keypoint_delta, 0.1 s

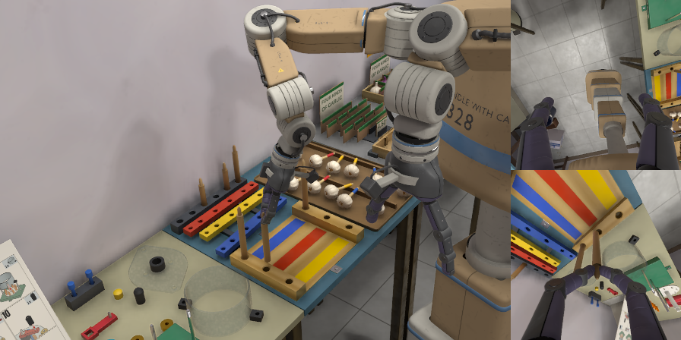R -44 806 1052, -34 94 -2, 6 0 -100, 3, tips 0 -8 146, 0 11 146. L 178 565 659, 0 100 0, -56 0 83, 126, tips 0 75 146, 0 -74 147. Base. Camera 994, -4 54 84, 100 8 0

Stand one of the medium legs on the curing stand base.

R496506495501500495501500504t500512494i500481491 L500500500500500501500500501 B500500500
